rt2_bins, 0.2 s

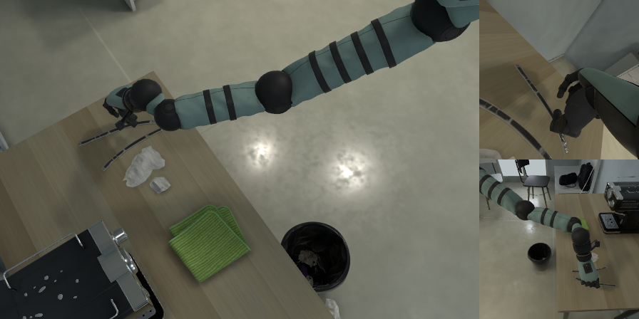R 722 -73 773, 4 4 -100, 69 -73 0, 13, tips 16 27 109, 23 66 109, 5 44 75, -11 40 66, -27 38 60. Base. Camera 476 604 1900, -5 -42 -91, -99 12 0

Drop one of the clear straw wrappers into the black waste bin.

0 128 129 115 128 128 128 222 128 128 128 128 128 128 128 128 128 128 128 128 128 128 128 128 128 128
